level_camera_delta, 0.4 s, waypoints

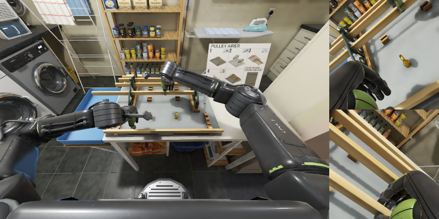R 3 443 512, 1 100 -2, -2 2 100, 9, tips 15 35 124, 21 58 125, 4 59 125, -13 58 122, -27 56 109. L -139 438 280, 1 100 -2, 1 -2 -100, 18, tips 15 -30 125, 21 -63 125, 4 -63 125, -13 -64 122, -28 -66 109. Base. Head 0 50. Camera 545, 0 77 64, 100 0 0

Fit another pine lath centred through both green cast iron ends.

R510499500500500500491t500513496i499494498m500498498r500496498l500500500 L500500500500500500499t500500500i500500500m500500500l500500500
